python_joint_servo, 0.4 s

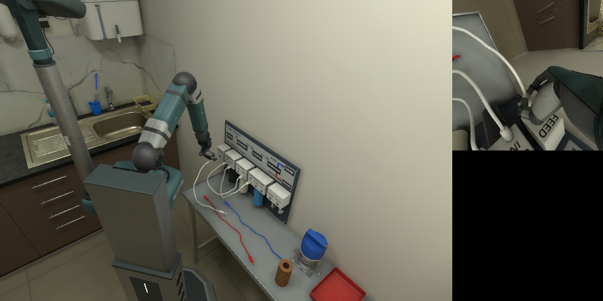R joints 12 51 113 -9 -81, 543 -134 978, 12 -63 -76, 53 69 -49, 3, tips 20 33 107, 18 57 108, 7 45 62. Torso joints 859. Base. Camera -619 -429 1933, 79 15 -59, 21 -98 3
arm.servo_j([0.208, 0.881, 1.979, -0.156, -1.409])
arm.gripper.move(0.003)
arm.move_thumb(0.020, 0.033, 0.107)
arm.move_index(0.018, 0.057, 0.108)
arm.move_middle(0.007, 0.045, 0.062)
torso.move(0.859)
base.move(0.000, 0.000, 0.000)

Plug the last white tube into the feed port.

arm.servo_j([0.216, 0.893, 1.937, -0.125, -1.416])
arm.gripper.move(0.000)
arm.move_thumb(0.020, 0.037, 0.105)
arm.move_index(0.019, 0.052, 0.105)
arm.move_middle(0.007, 0.044, 0.063)
